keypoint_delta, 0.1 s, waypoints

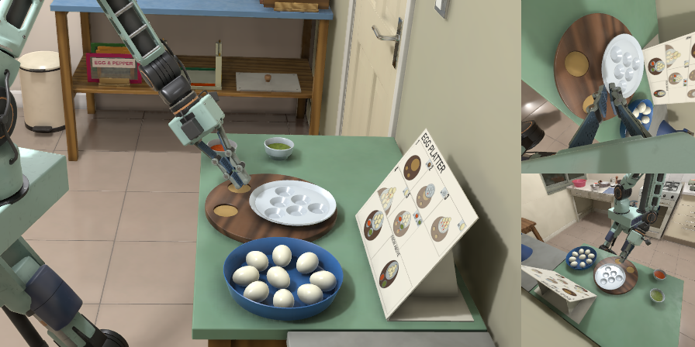R -12 742 1352, 61 76 -20, 75 -64 -15, 8. Camera 819, 2 48 88, 100 -5 0

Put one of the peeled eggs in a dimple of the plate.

R512490494475516509486516508
